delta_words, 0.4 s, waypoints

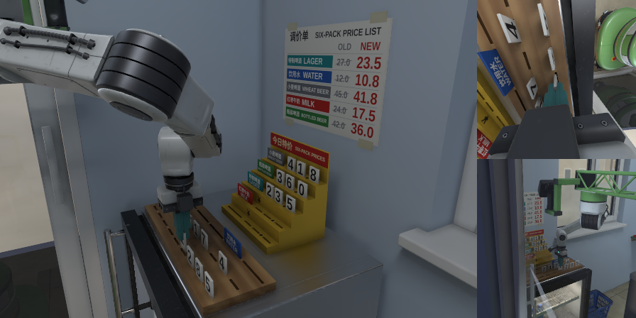R -140 419 735, 0 100 0, -89 0 -45, 4. Base. Camera 492, 0 30 95, 100 1 0

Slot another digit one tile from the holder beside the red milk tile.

R right 49 up 50 away 39 close 4 B500500500
